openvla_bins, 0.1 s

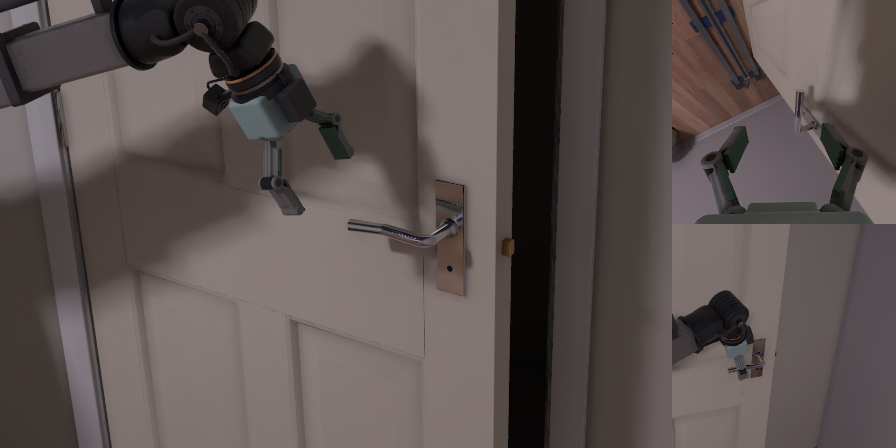R -18 -46 1249, 46 76 45, 54 -64 54, 89. Camera 1469, -4 -92 -39

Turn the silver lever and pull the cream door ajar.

123 129 123 128 128 128 255
